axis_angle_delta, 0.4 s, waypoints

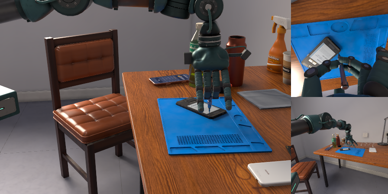R 674 479 67, 9 -2 -100, 57 -82 7, 0, tips 0 -11 128, 35 95 135, 12 6 130, -12 6 130, -35 88 140. Camera 1051 -299 404, -57 73 -37, 79 61 -1

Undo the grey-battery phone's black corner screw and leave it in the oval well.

position: 0.0 0.0 -0.2; rotation: 0.07 -0.01 -1.00 15.0; gripper: 0.0; thumb: 0.0 0.3 -0.2; index: 0.0 -0.1 0.0; middle: 0.0 -0.3 -0.1; ring: 0.0 -0.3 -0.1; little: 0.0 0.4 -0.3
